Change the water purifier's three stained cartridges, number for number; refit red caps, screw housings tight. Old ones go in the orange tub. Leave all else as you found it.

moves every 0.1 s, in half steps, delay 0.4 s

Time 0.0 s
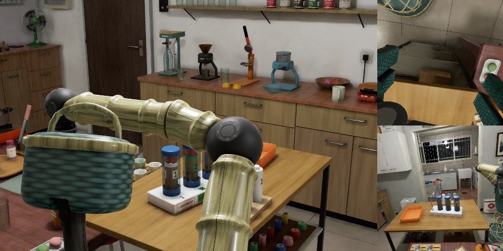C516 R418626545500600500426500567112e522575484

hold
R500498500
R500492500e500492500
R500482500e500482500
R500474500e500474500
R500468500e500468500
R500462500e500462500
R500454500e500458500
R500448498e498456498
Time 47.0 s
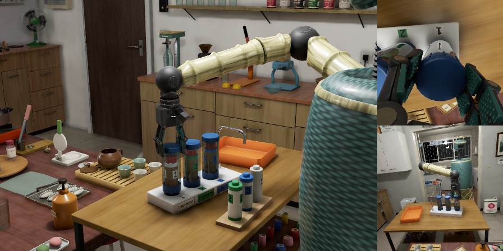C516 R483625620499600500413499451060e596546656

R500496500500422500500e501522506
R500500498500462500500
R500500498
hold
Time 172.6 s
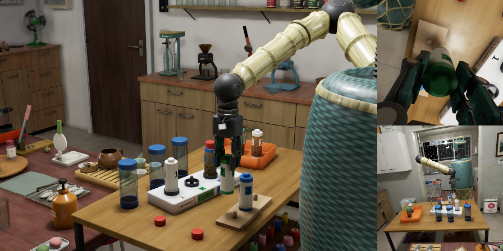C516 R526627597500600499416500555040e622523654

R445492581
R444496581
R446504577
R455512565
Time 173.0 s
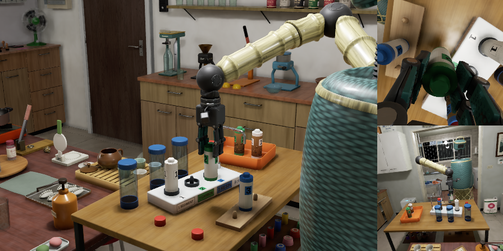C516 R516624613500600499416501555040e621527656

R472522541
R489524516
R498518502
hold
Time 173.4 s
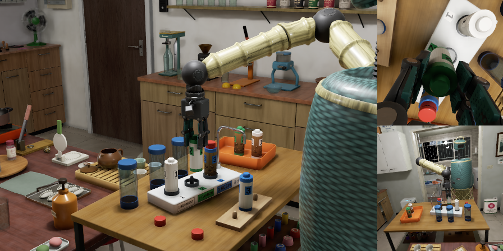C516 R503623633500600499416501555040e616531657

hold
hold
hold
hold
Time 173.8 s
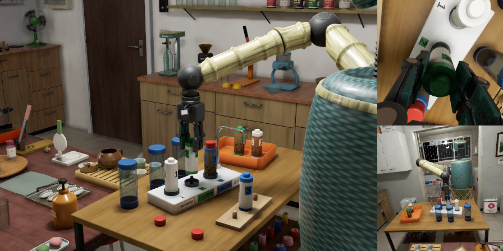C516 R500628637500600500416500555040e613534658

hold
R500498498
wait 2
R500506498
R500516498
R500522498
R500520500
R500520500
R500520500
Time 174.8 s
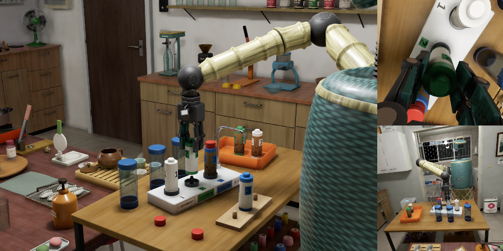C516 R500628636500600500416500555040e613535658

R500522498
R500528498
R500532498
R500532498
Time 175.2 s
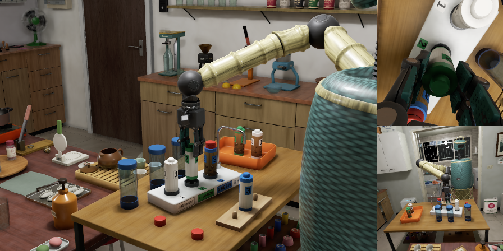C516 R500633636500600500416500555040e612537658

R500532498
R500532498
R500530498
R500530498
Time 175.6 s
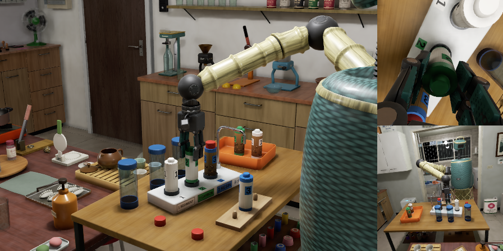C516 R500635636500600501416499555040e611538659

hold
hold
R500520498
R500510498
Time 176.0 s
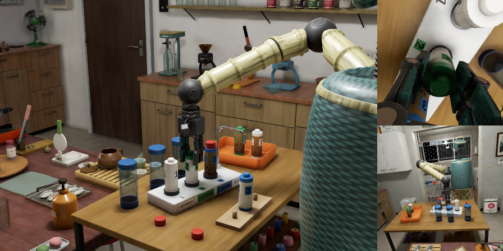C516 R500639637500600501416499555041e610539659

R501502496
R501496496
hold
hold
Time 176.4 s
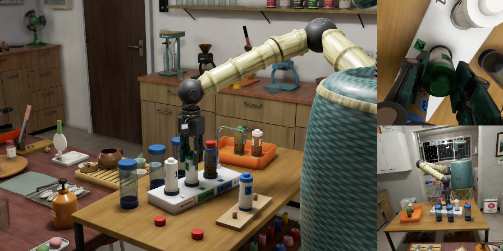C516 R500639637500600501416499555040e610540659

R500498498500500500500
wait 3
R500498498500500500521
hold
hold
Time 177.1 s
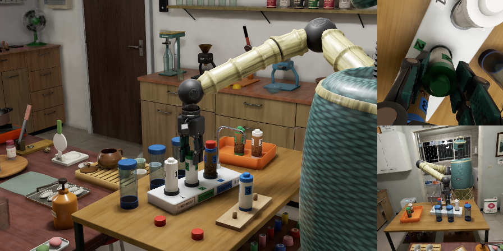C516 R500639637500600501416499555040e611539659

hold
R500492500
R500470498498500500500
R502444498498500500492
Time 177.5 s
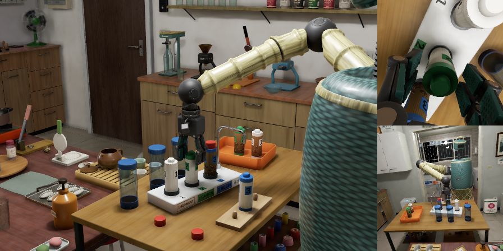C516 R500639636500600501416499555062e611539659

R502426502
R512428512
R536450536
R556474556
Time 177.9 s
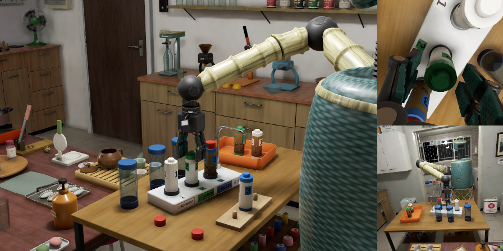C516 R500635636500600500416500555062e612538659

R565494566
R560502561
R545504543
R526502525
